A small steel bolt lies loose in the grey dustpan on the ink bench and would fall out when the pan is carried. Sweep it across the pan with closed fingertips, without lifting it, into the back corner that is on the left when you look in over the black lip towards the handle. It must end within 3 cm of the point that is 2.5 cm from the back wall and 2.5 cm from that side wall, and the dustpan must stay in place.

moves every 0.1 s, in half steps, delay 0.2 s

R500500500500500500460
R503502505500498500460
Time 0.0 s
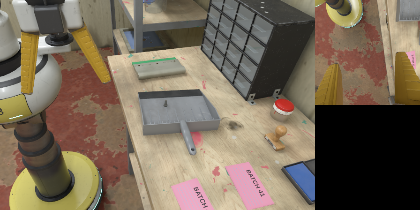C542 R459569342500600500595500530111e384458405

R507506515500494500460
R515514533500490500500
R526520550500484500500
R534528568500478500460
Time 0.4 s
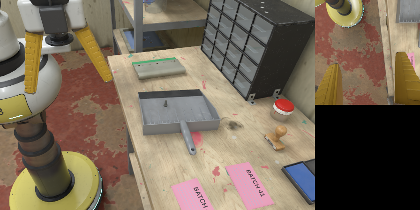C542 R460571345500600500594500534103e384458405

R541536578502476499460
R545540585502476499460
R544540583502478499460
R542544584502476499474
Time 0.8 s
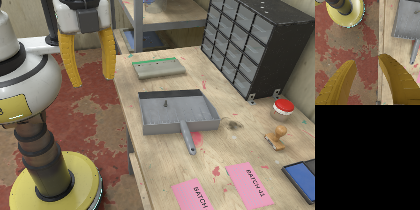C542 R469578361500600499587501549025e388458405

R542548584503476501500
R542548580503478501500
R542552580502476499500
R541556578503476498500
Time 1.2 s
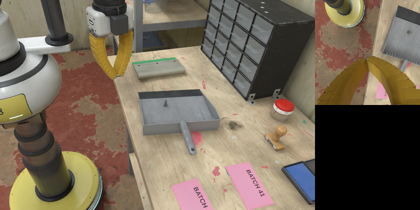C542 R477588379499600499578501563000e397460404

R539558575504476500500
R538562570503476501500
R535566570502476499500
R534572568502476499500
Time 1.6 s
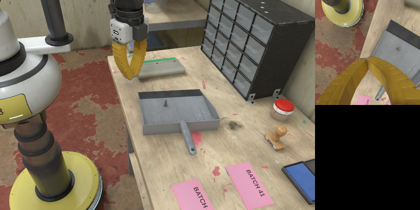C542 R484598393500600499567501575000e409462404

R531576563502476499500
R529578555503476501500
R524576546503476501500
R519566535503478501500
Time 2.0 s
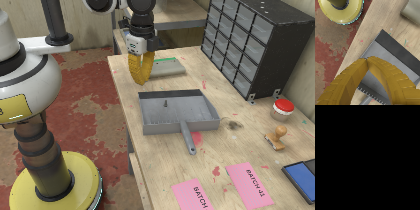C542 R492616408500600499550501586000e431473409

R513554525502482499500
R508540516500486500500
R505526509500490500500
R502512503
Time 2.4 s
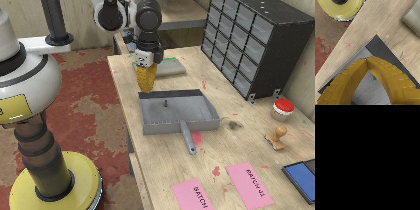C542 R495629414500600500538500593000e442482412

hold
hold
hold
R506506499
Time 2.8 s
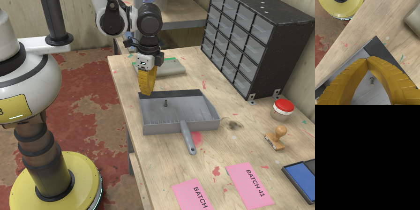C542 R495630415500600500536500593000e444483412

R511512495
R519520493
R524524490
R529526487500498500500
R531524486
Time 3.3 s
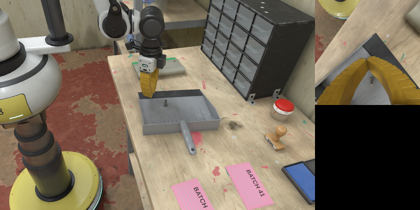C542 R498633414500600500536500593000e446486412

R526518489500500500500
R521508492
R519502493
R521500492
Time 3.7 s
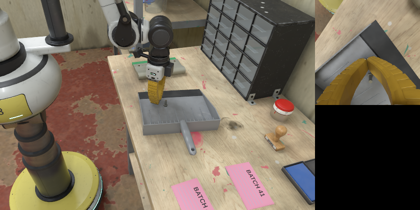C542 R504638412500600500535500594000e451491411

R523502491
R524500490
R530500488500502500500
R538500486500506500500
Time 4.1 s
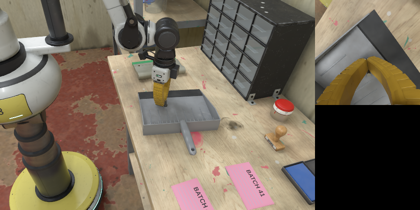C542 R509638410500600500535500594000e453493409

R543500483500508500500
R550500479499510498500
R555500478499514498500
R554500477499518498500
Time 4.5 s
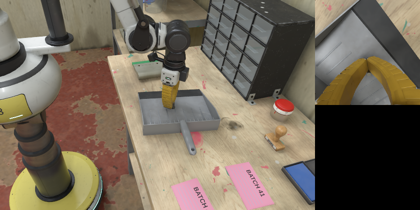C542 R516638407499600500539500592000e454495408

R554500474499522498500
R553500472501526497500
R551502472502528499500
R546500472500530500500
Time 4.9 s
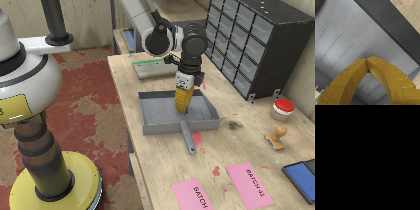C542 R529638401500600500552501585000e458501405

R538500474499530498500
R529500478499526498500
R520500483499520498500
R513500487499512498500
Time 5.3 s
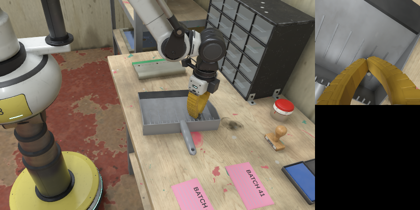C542 R538638395499600500570500572000e461506402

R507500493499506498500
hold
hold
hold
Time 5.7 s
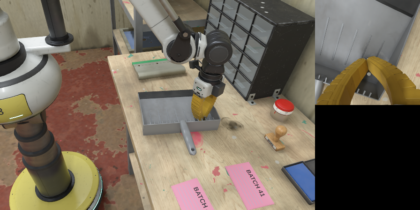C542 R541638393500600500575500566000e461507401

R494498506
R490492511
R487476517
R484456519500500500540
R482434520500500500540
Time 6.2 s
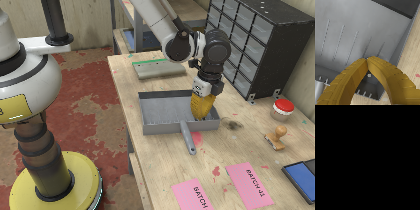C542 R539637395500600500575500566000e460504402

R482416520501500502540
R484404519501500502540
R486406516500500500540
R489420513500500500540
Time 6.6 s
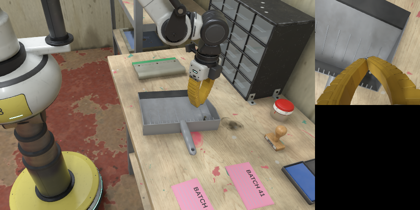C542 R536624398500600500575500566000e454495404

R492438510500500500540
R497458507500500500540
R498474504500500500540
R498488501500500500517
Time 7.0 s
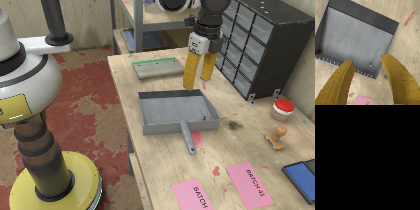C542 R533605402500600500575500566082e443483406

hold
hold
hold
hold
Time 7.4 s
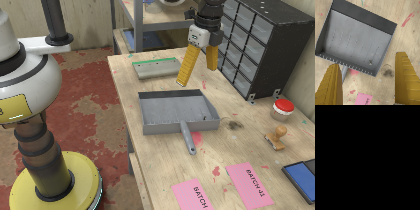C542 R533603402500600500575500566111e442482406

hold
hold
hold
hold
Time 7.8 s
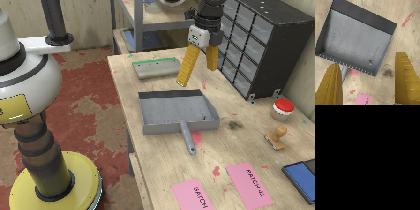C542 R533603402500600500575500566111e443482406

hold
hold
hold
hold
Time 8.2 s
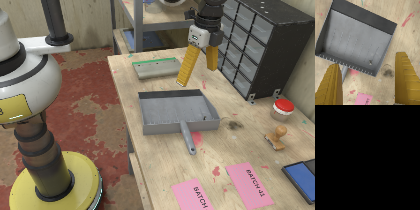C542 R533603402500600500575500566111e443482406

done
